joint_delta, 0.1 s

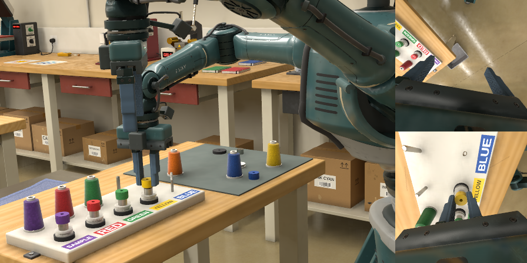R joints 94 47 -103 101 -90 80 164, 465 -216 70, 0 0 -100, -94 35 0, 24. L joints 128 31 -111 95 -58 88 -123, 447 130 280, 0 0 -100, 0 100 0, 110. Torso joints 411. Base. Camera 339 1143 479, 1 -98 -22, -100 0 -5

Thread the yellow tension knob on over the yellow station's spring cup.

R496498500498497498436515 L499500500498500500499500
